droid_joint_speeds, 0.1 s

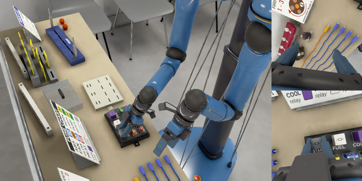R joints -36 4 94 -20 -71 39, 508 7 62, 54 -1 -84, -1 -100 0, 27. L joints 8 -1 139 0 -107 102, 457 270 257, 50 7 -86, -81 -33 -49, 94. Torso joints 719. Base. Camera 846 779 1216, -32 -61 -72, -89 45 1

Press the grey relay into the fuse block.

[0.00, 0.02, -0.11, -0.01, 0.08, 0.04, 0.80, 0.01, 0.02, -0.02, 0.01, 0.00, 0.00, 0.00, -0.002, 0.000, 0.000, 0.00]
